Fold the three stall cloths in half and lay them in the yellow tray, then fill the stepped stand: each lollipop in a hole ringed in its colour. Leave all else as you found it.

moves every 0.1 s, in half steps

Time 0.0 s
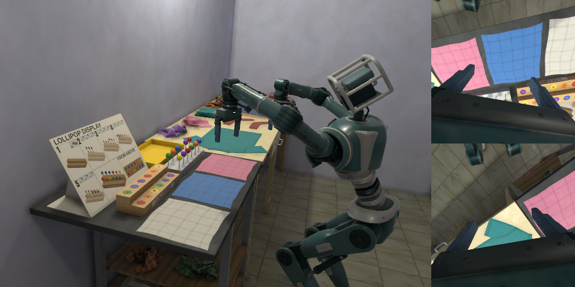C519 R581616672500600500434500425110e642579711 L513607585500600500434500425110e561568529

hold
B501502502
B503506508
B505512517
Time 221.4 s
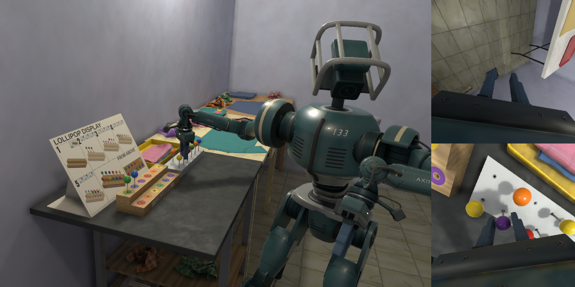C519 R468646622500600500453500588032e540609631 L576619418462582457446443438028e666576412

R500500500500500500496
hold
R500500500500500500496
hold
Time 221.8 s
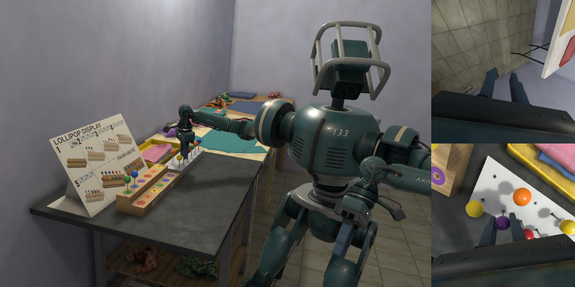C519 R468646622500600500453500588026e540609631 L576619418462582457446443438028e666576412

R500500500500500500496
hold
R500500500500500500496
R500500500500500500505
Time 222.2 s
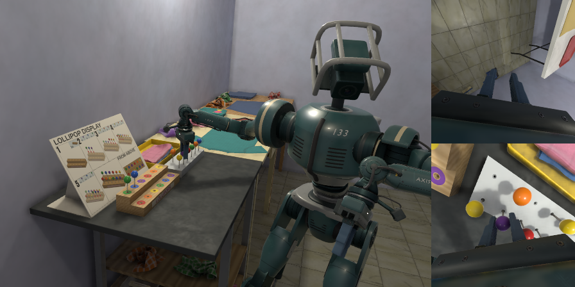C519 R468646622500600500453500588025e540609631 L576619418462582457446443438028e666576412

hold
hold
hold
hold
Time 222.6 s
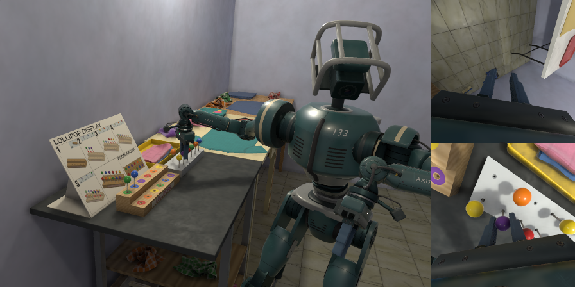C519 R468646622500600500453500588025e540609631 L576619418462582457446443438028e666576412

R500480500
R500458500
R501436498
R499422497500498500500
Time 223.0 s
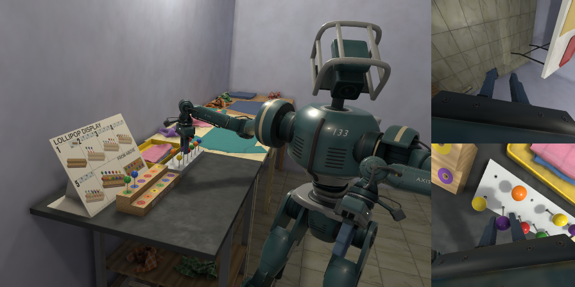C519 R468637622500600500453500589025e538607632 L576619418462582457446443438028e666576412

R497416494e477460508
R491422484e477442513
R478446461e468452505
R466474436e454474493
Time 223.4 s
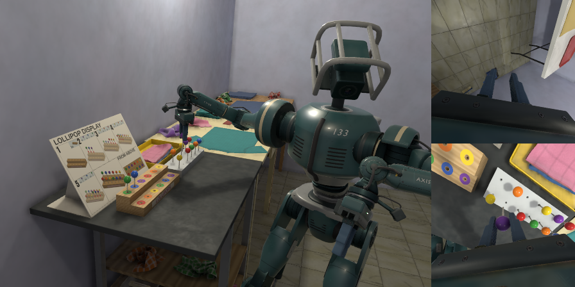C519 R465621618500600500453500588025e532597633 L576619418462582457446443438028e666575412

R461494426e446496482
R460502423
R458502422e443498476
R458502422e442496473
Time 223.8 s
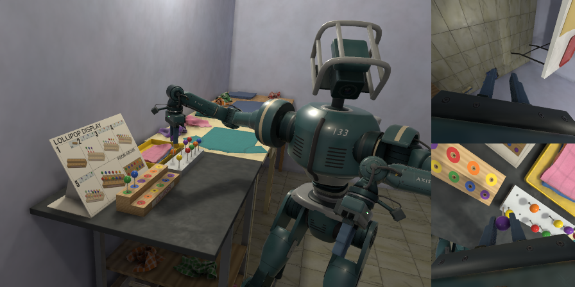C519 R456621601500600500453500588025e519596629 L576619418462582457446443438028e666575412

R460502423
R460502423
R458504422e446482466
R459502421
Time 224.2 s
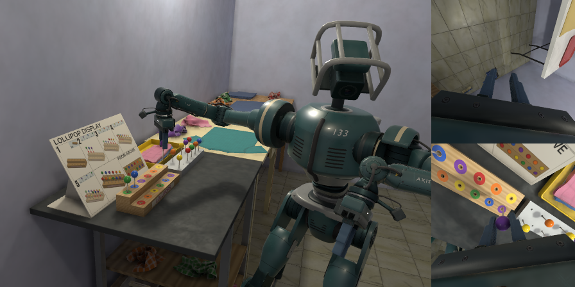C519 R448621584501600500453500588025e507592622 L576619418462582457446443438028e666576412

R461502422
R460502423
R458502422
R460504423
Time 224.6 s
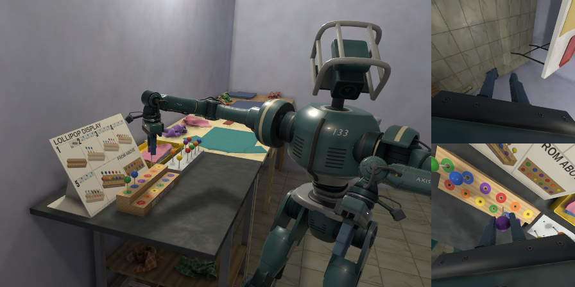C519 R439622567501600500453500588025e496582613 L576619418462582457446443438028e666575412

R466512433
R474520447
R483526468e485476478 Le499500502
R491526484e495486488
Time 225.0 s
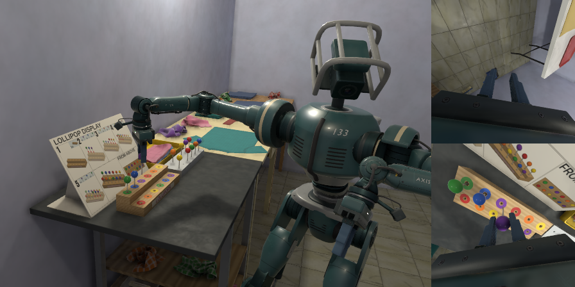C519 R433626555501600500453500588025e489575604 L576619418462582457446443438028e666576412

R497516494e500492496
hold
R500498500
hold
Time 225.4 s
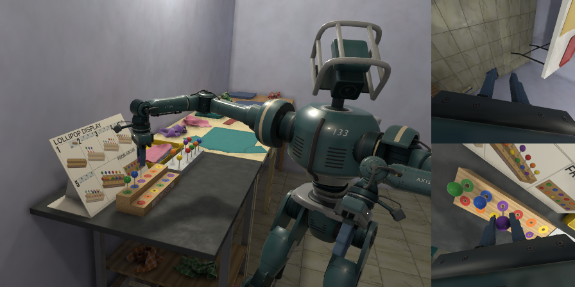C519 R432628554500600500453500588025e489574604 L576619418462582457446443438028e666576412

hold
R501502498
R503504499
R503508499
R500512500
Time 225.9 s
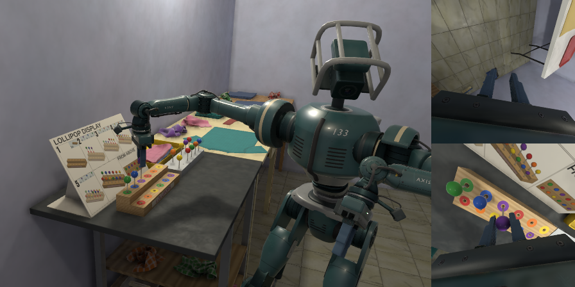C519 R433629554500600500453500588025e489574604 L576619418462582457446443438028e666576412

R500512500
R500510500
R500512500
R500512500
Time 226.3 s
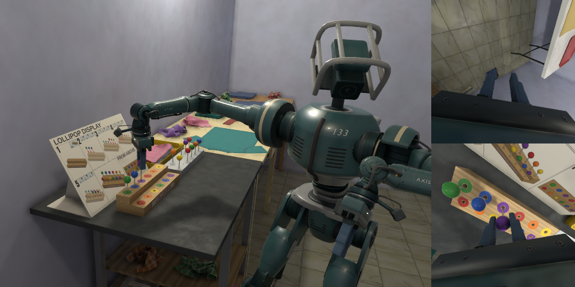C519 R433632554500600500453500588025e489574604 L576619418462582457446443438028e666576412

R500512500
R500510500
R500512500
R500512500
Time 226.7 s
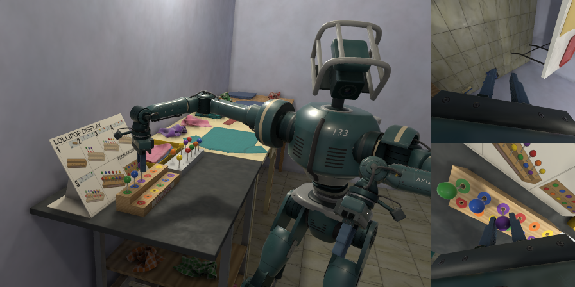C519 R433634554500600500453500588025e489574604 L576619418462582457446443438028e666576412

R500510500
R500510500
R500512500
R500512500
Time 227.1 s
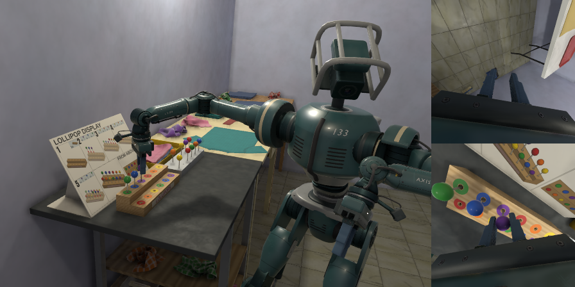C519 R433637554500600500453500588025e489574604 L576619418462582457446443438028e666576412

R500508500
R500506500
R500504500
R500504500
R500506500
R500508500
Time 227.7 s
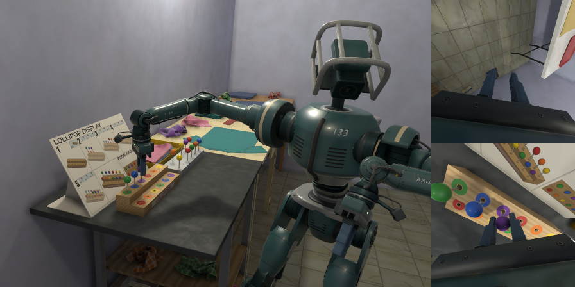C519 R433638554500600500453500588025e489574603 L576619418462582457446443438028e666576412

R500500500
hold
hold
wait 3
R500500500500500500515
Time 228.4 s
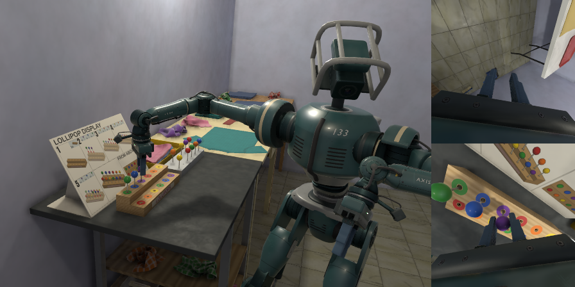C519 R433638554500600500453500588025e489574603 L576619418462582457446443438028e666576412

hold
hold
hold
R500496500
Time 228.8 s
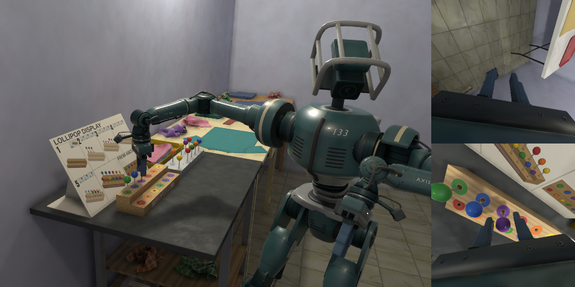C519 R433638554500600500453500588040e489574603 L576619418462582457446443438028e666576412

R500478500
R501456503
R504432509
R513428523
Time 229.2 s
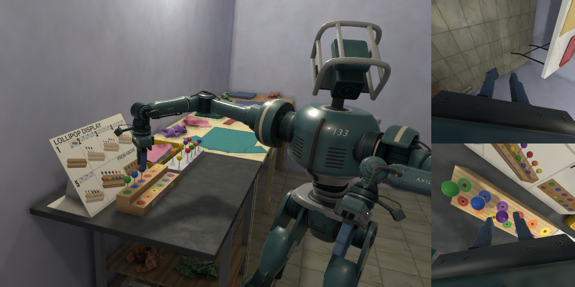C519 R433628555500600500453500588040e489574605 L576619418462582457446443438028e666576412

R527458551
R537492579
R540508590
R542510589e551578539
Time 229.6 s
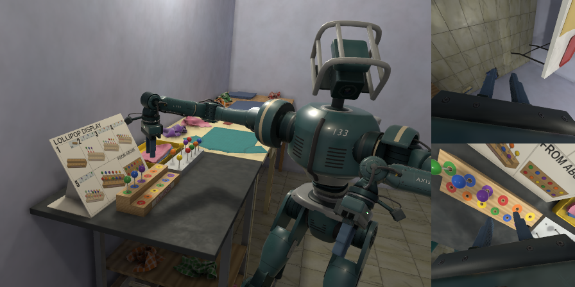C519 R440623570500600499453500588040e497589614 L576619418462582457446443438028e666576412

R545512588e556554540
R544512590e561534542
R543510592e561530538
R542508589e561532531
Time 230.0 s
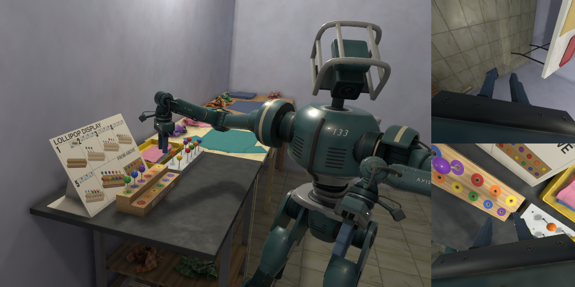C519 R449625589500600499453500588040e510599623 L576619418462582457446443438028e666576412

R542508589e560526528
R542510589e563514530
R543510587e563508527
R543508587e563506523
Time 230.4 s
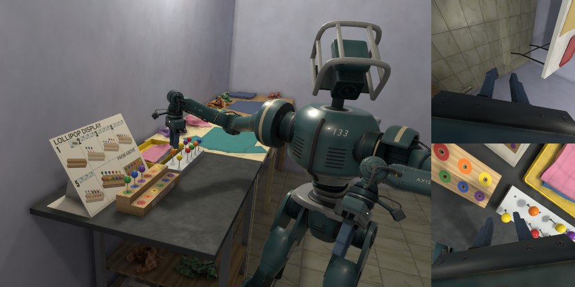C519 R459627608500600500453500588040e524603629 L576619418462582457446443438028e666576412

R543508587e558506518
R540508586e555504516
R536510576
R533512566
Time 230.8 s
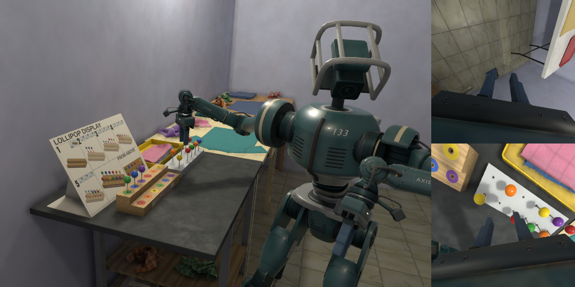C519 R467629627500600500453500588040e536604632 L576619418462582457446443438028e666576412

R523512549
R515510531
R508506515
hold
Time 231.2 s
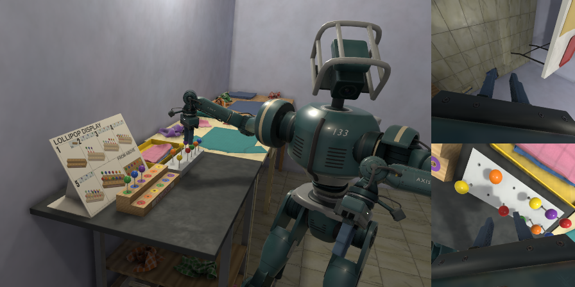C519 R471631635500600500453500588040e541604633 L576619418462582457446443438028e666576412

hold
hold
R498510499
R501522498
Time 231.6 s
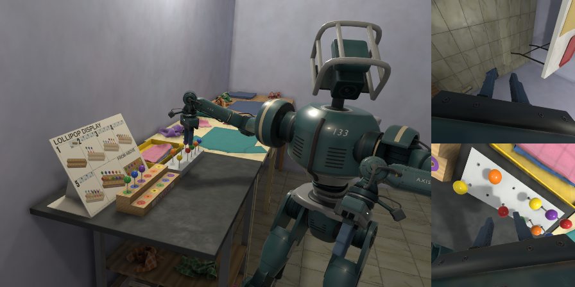C519 R471633635500600500453500588040e541604633 L576619418462582457446443438028e666576412

R501536498
R500544500
R500544500
R500538500499502502500
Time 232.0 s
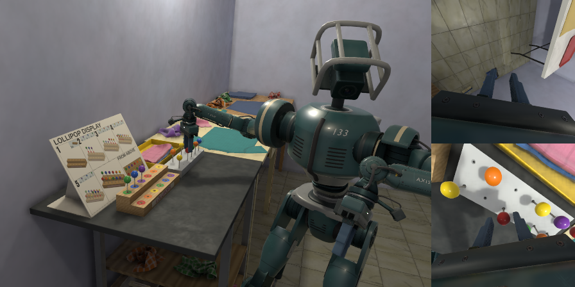C519 R471642634500600500453500588040e543607632 L576619418462582457446443438028e666576412

R500528500
R502520501500500500500
R500510500
hold
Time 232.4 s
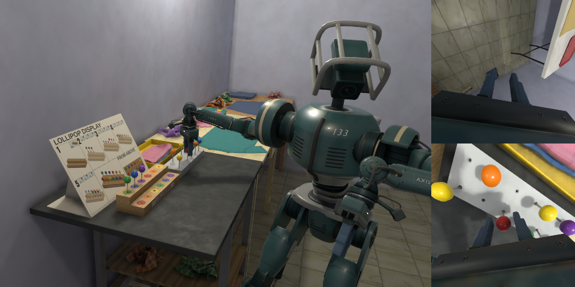C519 R471645634500600500453500588040e544609632 L576619418462582457446443438028e666576412

hold
R500500500500500500496
hold
R500500500500500500496
hold
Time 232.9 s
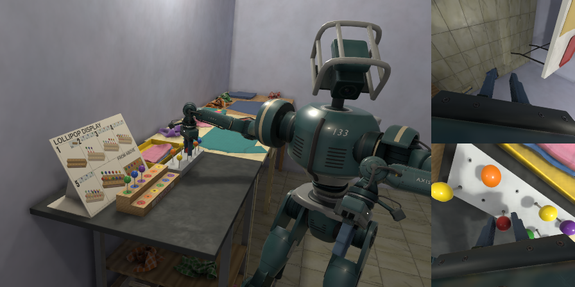C519 R471645634500600500453500588032e544609632 L576619418462582457446443438028e666576412

R500500500500500500496
hold
R500500500500500500496
hold
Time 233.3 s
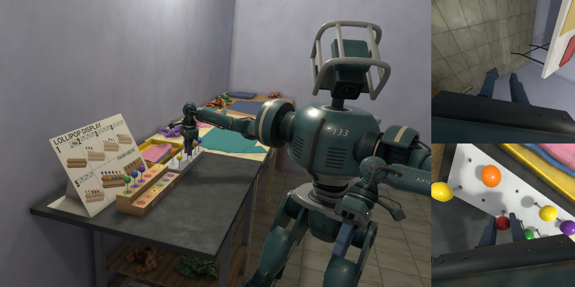C519 R471645634500600500453500588026e544609632 L576619418462582457446443438028e666576412

R500500500500500500496
hold
R500500500500500500496
R500500500500500500505
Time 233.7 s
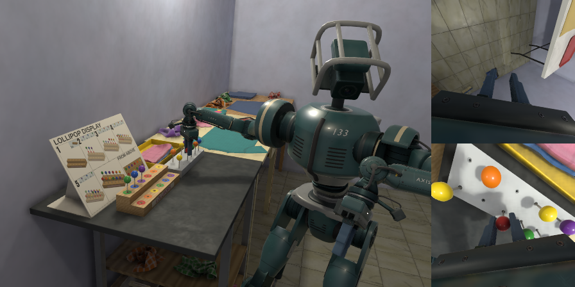C519 R471645634500600500453500588025e544609632 L576619418462582457446443438028e666576412

hold
hold
hold
R500482500
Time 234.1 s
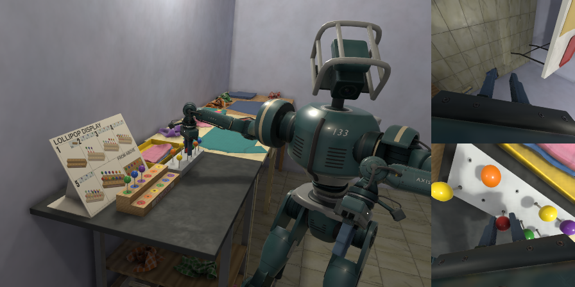C519 R471645634500600500453500588025e544609632 L576619418462582457446443438028e666576412

R500460500
R500436500
R500420500
R497416494
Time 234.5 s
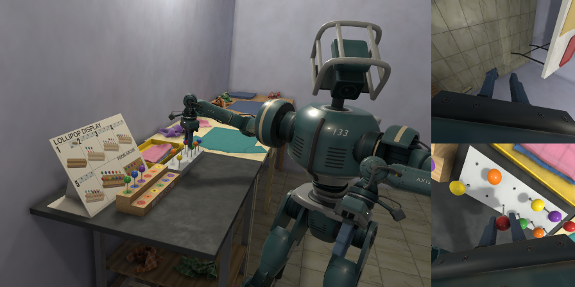C519 R471632634500600500453500588025e541604633 L576619418462582457446443438028e666576412

R489424483
R477450458
R466476436
R462490424e458482493
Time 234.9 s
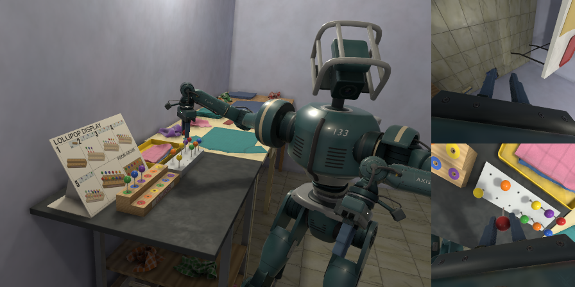C519 R467621626500600500453500588025e534597634 L576619418462582457446443438028e666576412

R461498422e454490489
R460502423e448498483
R460504423e447498480
R461504422e444498477
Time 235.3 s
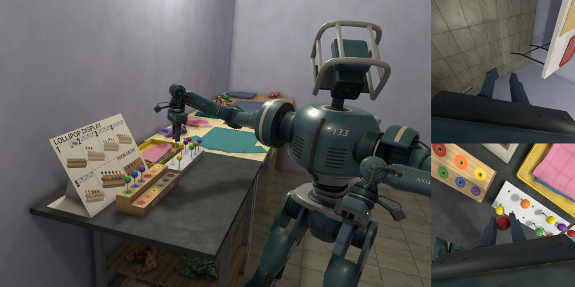C519 R458621609500600500453500588025e523596630 L576619418462582457446443438028e666576412

R461502422e444496474
R460502423e445490472
R460502423
R460502423e447482469
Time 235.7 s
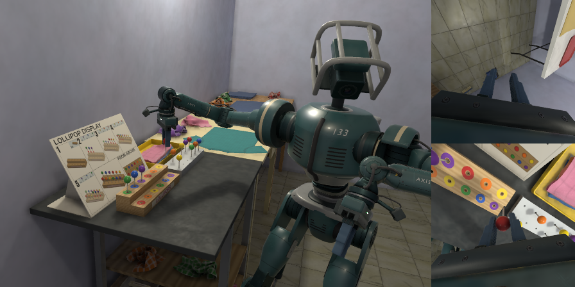C519 R449622592500600500453500588025e511593624 L576619418462582457446443438028e666576412

R460502423
R458502422
R460504423
R466512433
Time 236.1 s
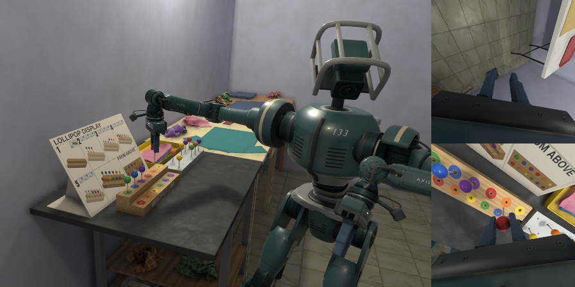C519 R440622575500600500453500588025e500586616 L576619418462582457446443438028e666576412

R474520447
R483524468
R491524484
R497516494
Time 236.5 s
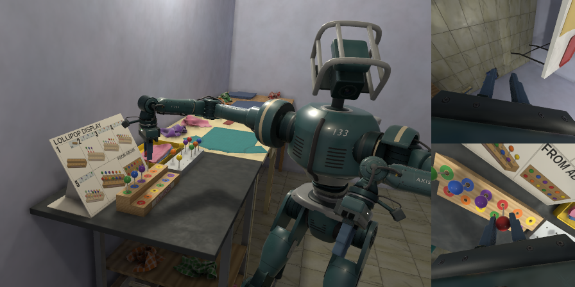C519 R436627566500600500453500588025e495582612 L576619418462582457446443438028e666576412

hold
hold
hold
R500502500
R500504500
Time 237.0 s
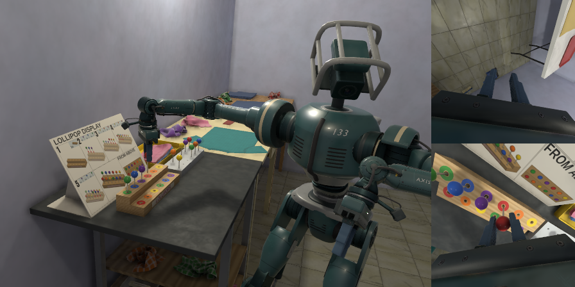C519 R436628566500600500453500588025e495582612 L576619418462582457446443438028e666576412

R501506498
R501508498
R500510500
R499512502
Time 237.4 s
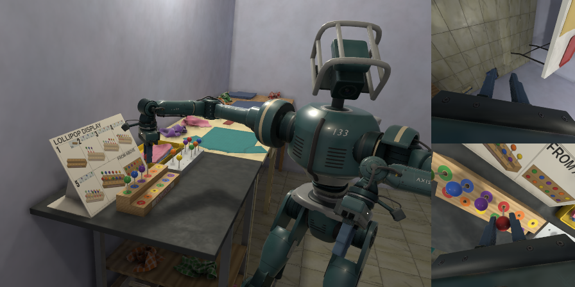C519 R436630566500600500453500588025e495582612 L576619418462582457446443438028e666576412

R499512502
R500512500
R500510500e501508498
R500510500
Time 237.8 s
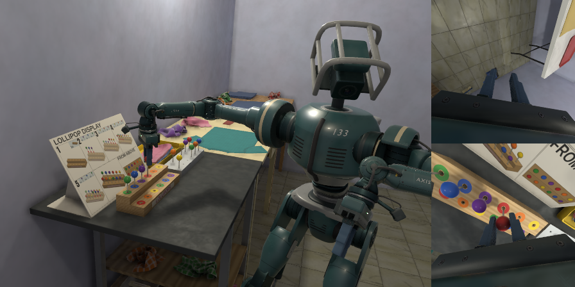C519 R436632566500600500453500588025e495583612 L576619418462582457446443438028e666576412

R500512500
R500512500
R500512500
R500512500
